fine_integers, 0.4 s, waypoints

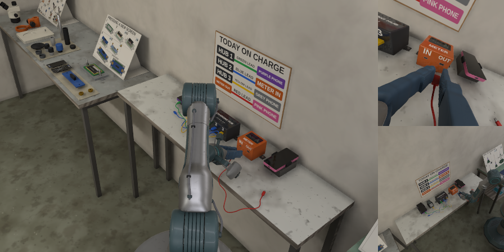R 465 519 911, 88 20 -42, 28 -95 12, 14. Base. Camera -243 -603 2024, 31 74 -59, 93 -38 1
46514,51890,91110,-25656,-4592,-16575,1415,0,0,0

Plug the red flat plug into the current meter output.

49146,51856,90627,-25657,-4591,-16567,748,3,-21,-2
